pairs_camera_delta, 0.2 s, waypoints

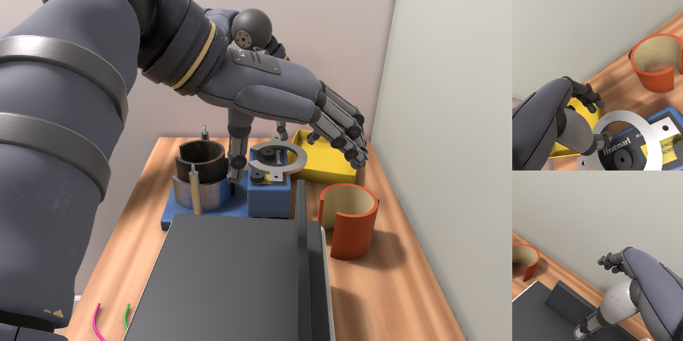R 35 -12 395, 21 74 64, 97 -25 -3, 96, tips 15 -12 123, 21 106 124, 4 106 125, -13 107 122, -28 104 102. L 85 -71 784, -6 86 51, -100 -6 -3, 38, tips 15 -20 124, 24 -73 125, 6 -73 125, -10 -40 64, -21 -39 58. Base. Camera 517, 0 -84 -54

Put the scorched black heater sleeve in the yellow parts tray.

R: position x=-1 y=-1 z=+1 rotation rx=+0.2 ry=-0.1 rz=+0.1 | L: position x=-48 y=-1 z=-9 rotation rx=-0.2 ry=-1.1 rz=+0.9 grip=+1 thumb thumb_x=-1 thumb_y=-1 thumb_z=+0 index index_x=+0 index_y=+0 index_z=+0 middle middle_x=+0 middle_y=+0 middle_z=+0 ring ring_x=+0 ring_y=+0 ring_z=+1 little little_x=+1 little_y=+0 little_z=+1 | base forward=+0 left=+0 turn_left=+0.0
